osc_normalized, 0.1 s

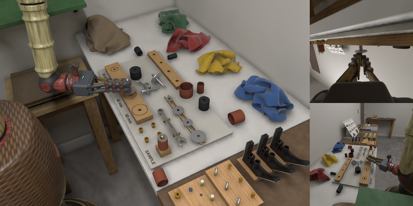R 501 62 83, 86 -50 -6, 50 87 0, 6. Base. Camera 310 -681 705, 27 67 -69, 90 -43 -7

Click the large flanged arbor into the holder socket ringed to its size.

[0.001, 0.001, -0.015, 0.000, 0.000, 0.000, 1.00, 0.000, 0.000, 0.000]
